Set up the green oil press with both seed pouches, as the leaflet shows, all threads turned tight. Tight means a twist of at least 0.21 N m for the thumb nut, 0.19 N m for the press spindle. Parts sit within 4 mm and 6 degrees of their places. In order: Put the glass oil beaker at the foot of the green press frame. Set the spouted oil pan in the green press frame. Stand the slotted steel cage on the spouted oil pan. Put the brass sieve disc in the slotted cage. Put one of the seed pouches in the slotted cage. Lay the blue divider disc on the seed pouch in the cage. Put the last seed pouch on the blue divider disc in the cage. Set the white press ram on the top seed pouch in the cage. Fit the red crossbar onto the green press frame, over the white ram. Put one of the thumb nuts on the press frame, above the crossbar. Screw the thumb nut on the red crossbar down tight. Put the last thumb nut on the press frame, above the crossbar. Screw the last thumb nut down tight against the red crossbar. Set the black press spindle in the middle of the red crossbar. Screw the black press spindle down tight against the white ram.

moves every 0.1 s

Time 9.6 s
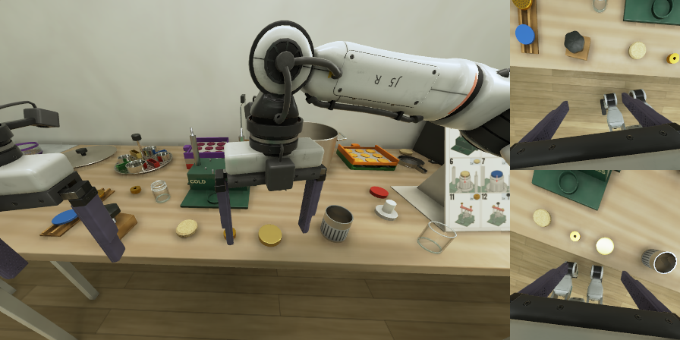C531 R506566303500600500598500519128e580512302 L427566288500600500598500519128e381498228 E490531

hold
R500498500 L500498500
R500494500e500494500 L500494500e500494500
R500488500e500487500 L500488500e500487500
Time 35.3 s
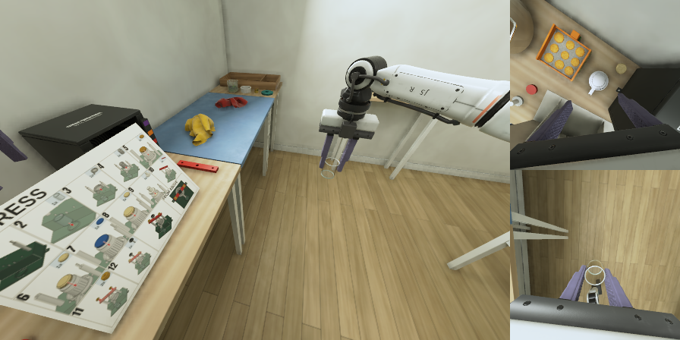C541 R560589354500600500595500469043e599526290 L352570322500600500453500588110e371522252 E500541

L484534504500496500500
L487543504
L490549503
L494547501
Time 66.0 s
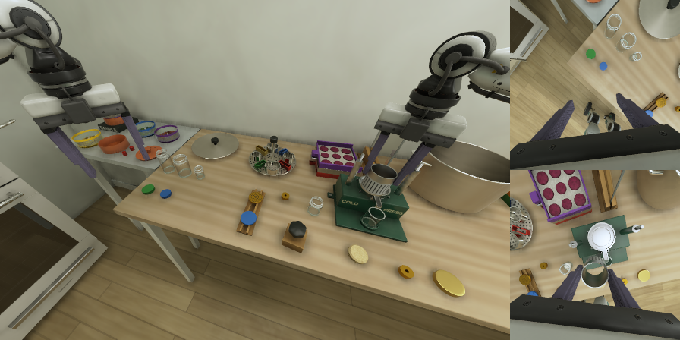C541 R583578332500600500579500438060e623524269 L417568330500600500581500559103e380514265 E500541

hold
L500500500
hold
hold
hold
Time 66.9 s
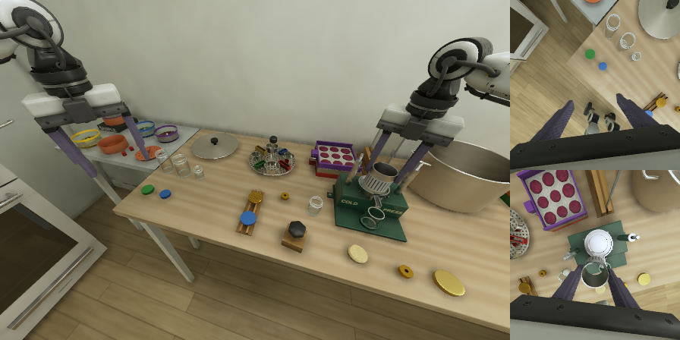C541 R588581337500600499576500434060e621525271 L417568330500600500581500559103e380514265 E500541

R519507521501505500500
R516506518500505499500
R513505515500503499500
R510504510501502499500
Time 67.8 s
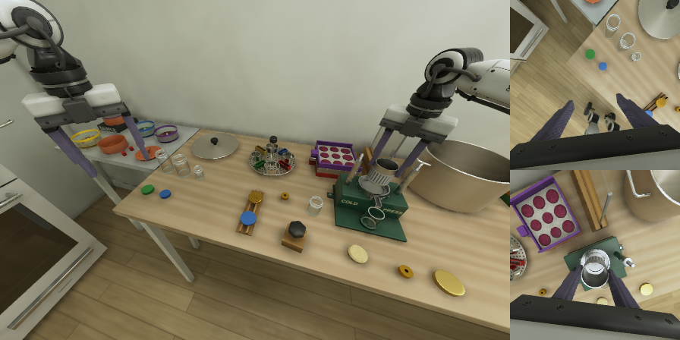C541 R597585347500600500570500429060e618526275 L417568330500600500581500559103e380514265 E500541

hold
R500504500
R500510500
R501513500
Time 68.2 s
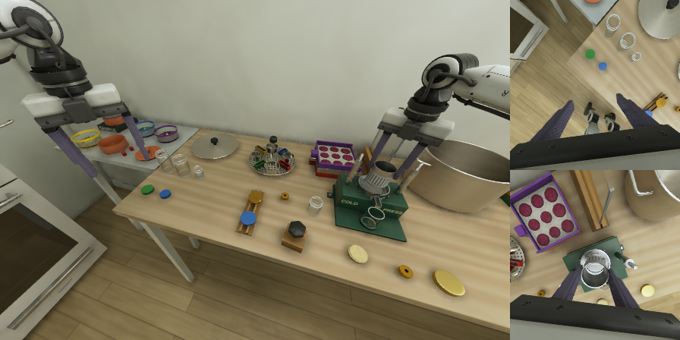C541 R597587347500600500570500429060e618527275 L417568330500600500581500559103e380514265 E500541

R501512500
R500509500
R500507500
R500506500
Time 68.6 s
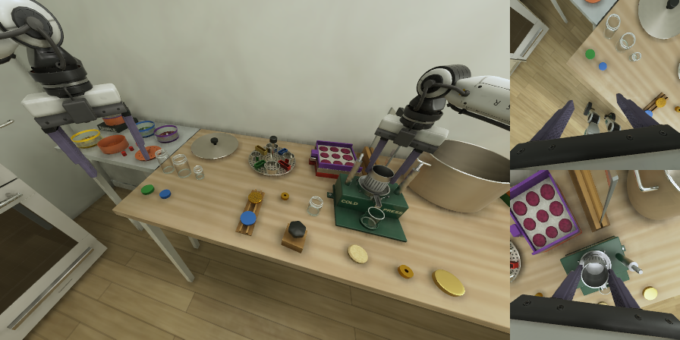C541 R597592347500600500570500429060e619529275 L417568330500600500581500559103e380514265 E500541

R500505500
R500504500
R500503500
hold
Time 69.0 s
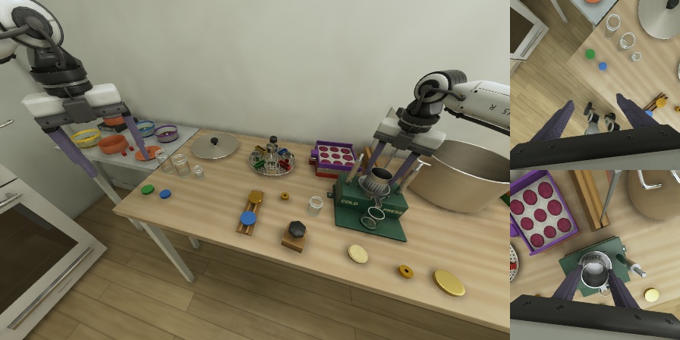C541 R597594347500600500570500429060e619530275 L417568330500600500581500559103e380514265 E500541

hold
R499500500500500500512
hold
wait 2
R500498500
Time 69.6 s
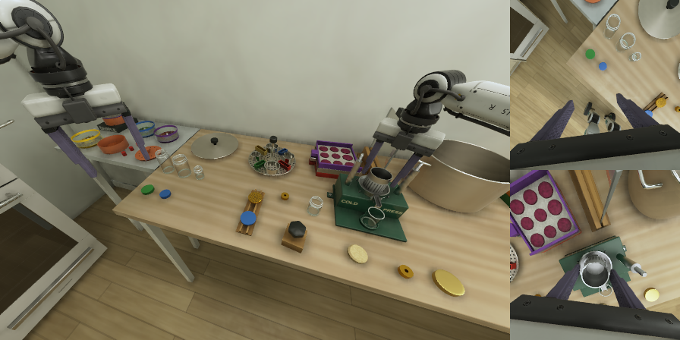C541 R597594347500600500570500429072e619530275 L417568330500600500581500559103e381514265 E500541

R500489500
R500477499
R499465498
R496459495500499500496
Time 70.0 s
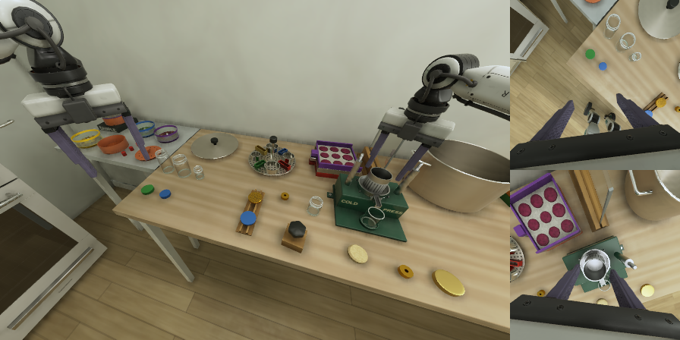C541 R597585347500600500570500429072e618527275 L417568330500600500581500559103e380514265 E500541

R488460485500497500500e502481492
R479467475500494500500e505484490
R468481474500492500500
R458497478499491500500
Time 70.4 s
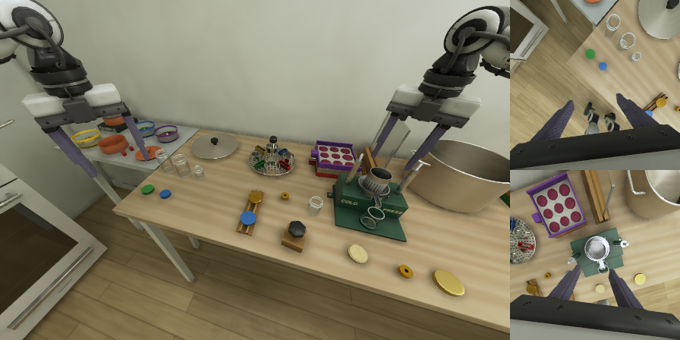C541 R588571338500600501576501435068e620521272 L417568330500600500581500559103e380514266 E500541

R453510486499491500500
R450517495499491501500
R450520501499491501500
R451521505499491500500
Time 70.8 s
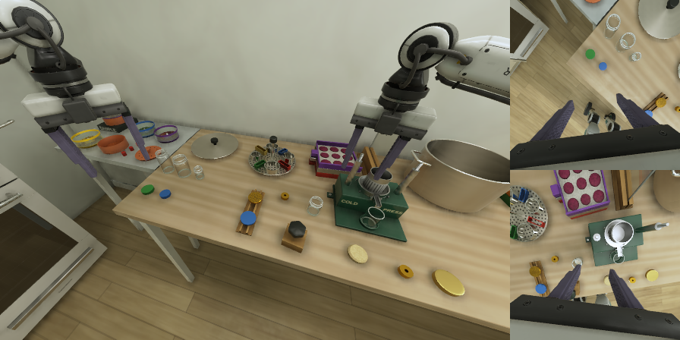C541 R567577334500600500584500446068e614522278 L417568330500600500581500559103e381514266 E500541

R452522507500491500500e475502523
R452523508500491501500e473502522
R452522508500491501500
R453523508500491501500
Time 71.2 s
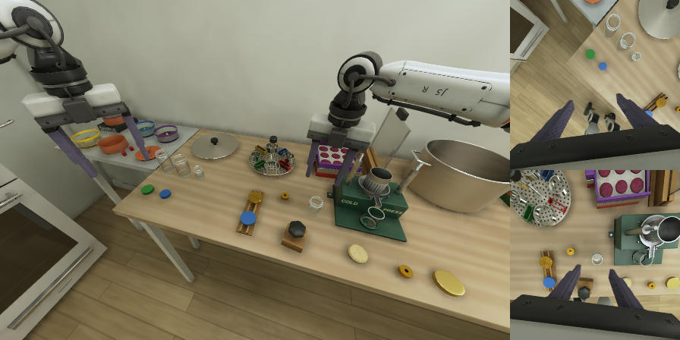C541 R548586337500600500590499456068e601523289 L417568330500600500581500559103e381514265 E500541

R453523507501491501500
R453522507501491500500
R453522508501491500500
R454522508500491501500
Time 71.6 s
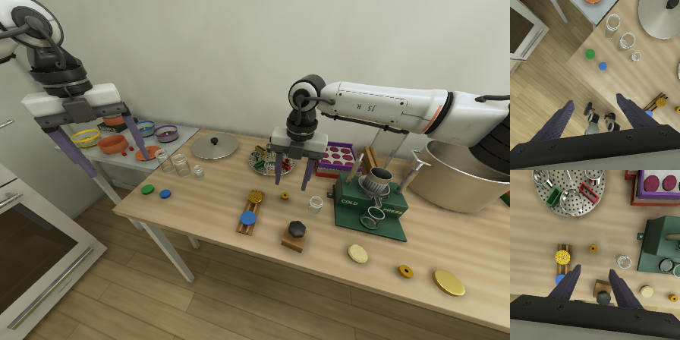C541 R524597340501600500596499471068e585528297 L417568330500600500581500559103e381514265 E500541

R458520507500492501500
R462518506501493500500
R467515506501494500500
R473512505501495501500
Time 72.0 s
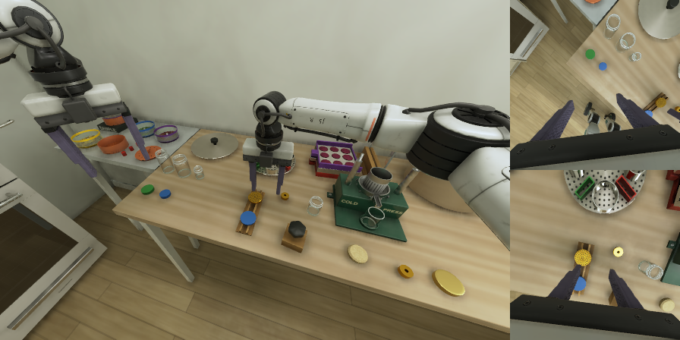C541 R509604343501600499598499481068e568533301 L417568330500600500581500559103e381514265 E500541

R480509504501496501500
R486507502
R492504501500499500500
hold
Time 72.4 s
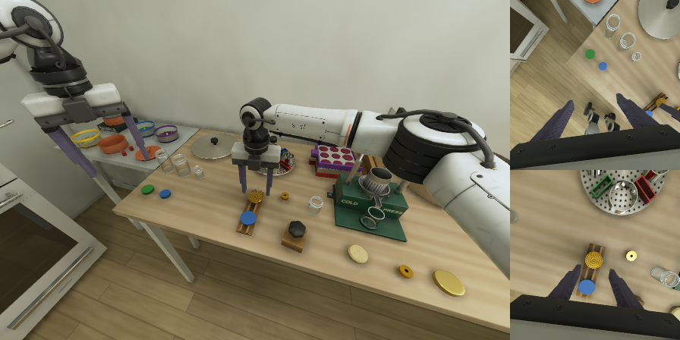C541 R500608344500600500599500486068e562535301 L417568330500600500581500559103e381514265 E500541

hold
hold
hold
hold
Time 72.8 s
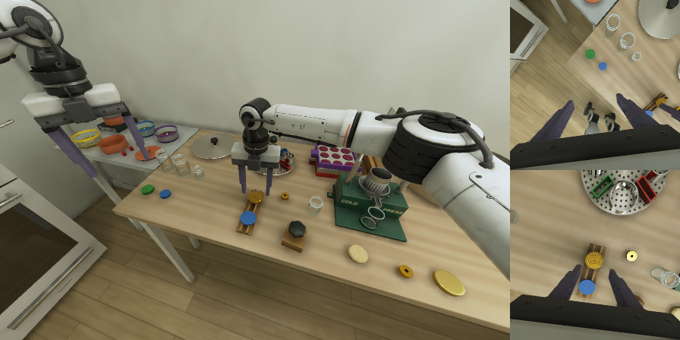C541 R500608344500600500599500486068e562535301 L417568330500600500581500559103e381514265 E500541

R499508506
R499516510
R499520509
R499519506
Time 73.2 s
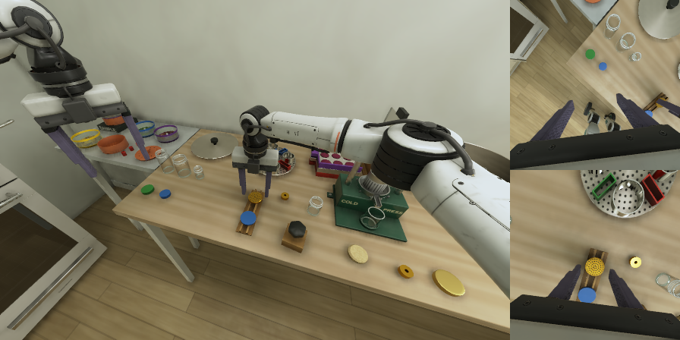C541 R500615347500600500599500486068e559538301 L417568330500600500581500559103e381514265 E500541

R500516503
R500511501
R500508500
R500506500
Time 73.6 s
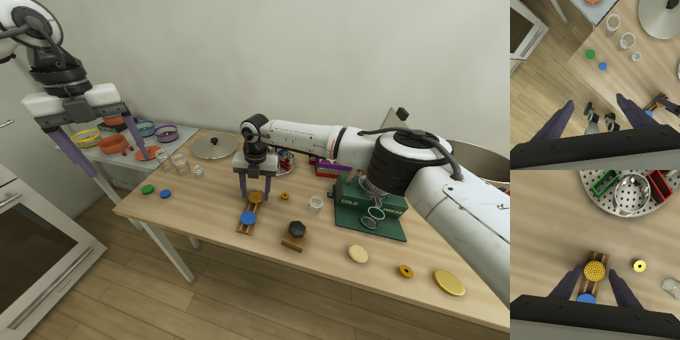C541 R500620348500600500599500486068e558541301 L417568330500600500581500559103e380514265 E500541

R500504500
hold
hold
R500499500500500500479
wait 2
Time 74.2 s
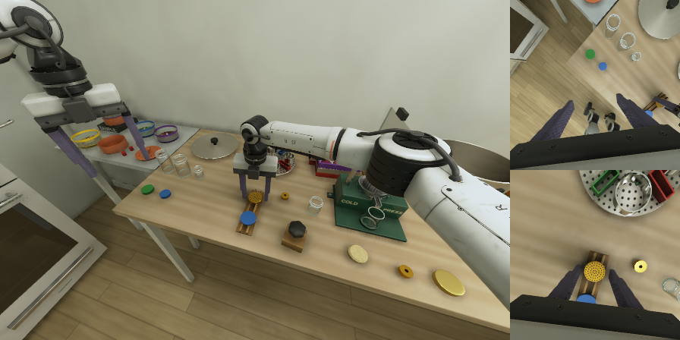C541 R500620348500600500599500486067e558542301 L417568330500600500581500559103e380514265 E500541

hold
hold
hold
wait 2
R500488500
